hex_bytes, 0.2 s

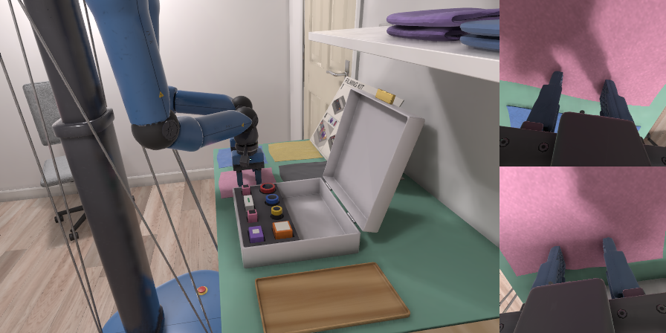R -33 500 904, 0 100 0, 99 0 12, 46. L -47 500 1049, -1 100 0, -99 0 -12, 46. Base. Camera 517, -3 43 90, 100 6 0

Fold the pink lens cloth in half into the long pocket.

80180181D8008008008258017FC81580080080083C800800800
